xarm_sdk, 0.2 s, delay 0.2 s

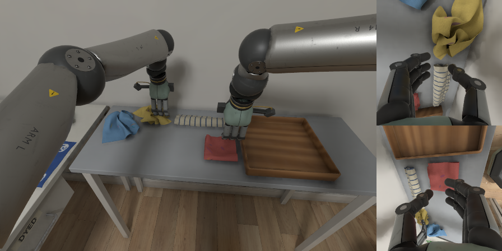R 602 -94 145, 34 0 -94, -94 0 -34, 24, tips 0 -22 145, 23 19 146, 0 20 147, -23 20 147. L 766 169 96, 20 1 -98, 98 -1 20, 36, tips 0 28 145, 23 -26 147, 0 -26 146, -23 -26 147. Base. Camera 140 7 550, 75 7 -66, 9 -100 0
right.set_servo_cartesian([601.9, -94.0, 144.9, -160.2, 0.0, -90.1])
right.set_gripper_position(163)
right.move_thumb(0.0, -21.9, 145.1)
right.move_index(23.0, 19.5, 146.3)
right.move_middle(0.0, 20.0, 146.5)
right.move_ring(-23.0, 19.9, 146.8)
left.set_servo_cartesian([765.6, 168.7, 95.9, 168.7, -0.4, 89.7])
left.set_gripper_position(239)
left.move_thumb(0.0, 27.5, 145.2)
left.move_index(23.0, -26.0, 146.7)
left.move_middle(0.0, -25.7, 146.3)
left.move_ring(-23.0, -26.1, 146.8)
base.move(0.0, 0.0, 0.0)

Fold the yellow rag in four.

right.set_servo_cartesian([601.9, -94.1, 144.9, -160.2, 0.1, -90.1])
right.set_gripper_position(162)
right.move_thumb(0.0, -21.6, 144.4)
right.move_index(23.0, 19.4, 146.2)
right.move_middle(0.0, 20.4, 146.1)
right.move_ring(-23.0, 19.4, 146.7)
left.set_servo_cartesian([768.2, 170.9, 81.9, 168.7, -0.5, 89.8])
left.set_gripper_position(186)
left.move_thumb(0.0, 23.7, 145.1)
left.move_index(23.0, -22.1, 146.7)
left.move_middle(0.0, -22.3, 146.3)
left.move_ring(-23.0, -21.1, 146.8)
base.move(0.2, -0.1, 0.0)
